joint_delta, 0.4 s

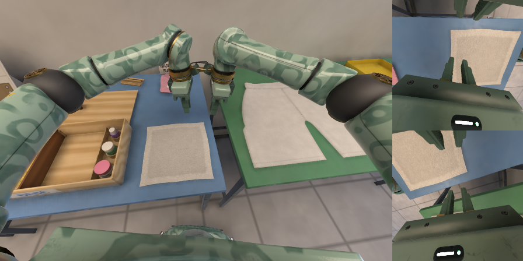R joints 94 14 -83 76 126 -111 4, 543 -33 115, -9 10 -99, 99 7 -9, 18. L joints 91 19 -78 80 -132 115 110, 545 64 117, -8 -10 -99, -100 4 8, 18. Torso joints 261. Base. Head 4 54. Camera 172 5 486, 59 4 -81, 7 -100 0

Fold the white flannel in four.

R493478496581491489467503 L516538473539514494394503 B500500500 E499500
